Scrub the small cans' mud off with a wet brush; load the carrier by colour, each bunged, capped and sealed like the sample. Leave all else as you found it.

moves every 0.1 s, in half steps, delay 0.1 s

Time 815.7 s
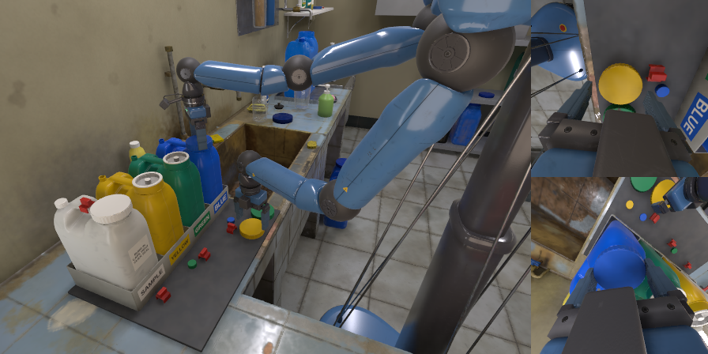C532 R445604472500600499542500409086e519548461 L489664441500600500415500553094e539600380

hold
R494530498
hold
hold
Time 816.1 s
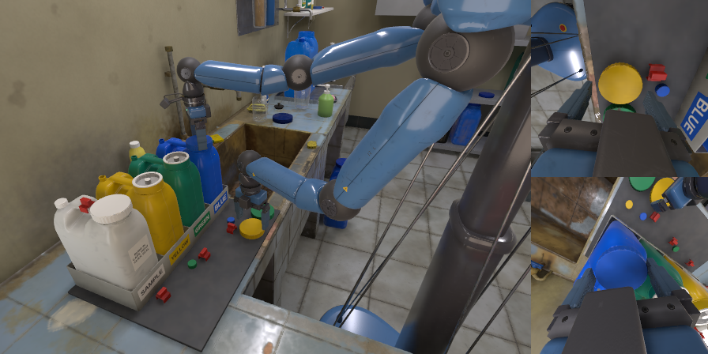C532 R445604473499600499538500408094e519548462 L489664442500600500415500553094e539600380

hold
hold
hold
hold
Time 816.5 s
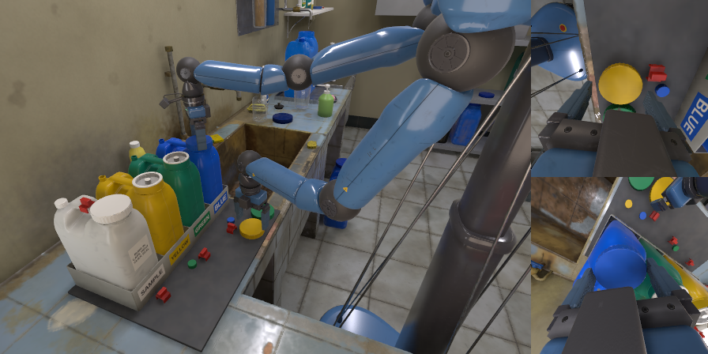C532 R445604473499600499538500408094e519548461 L489664441500600500415500553094e539600380

hold
R496534499
hold
hold
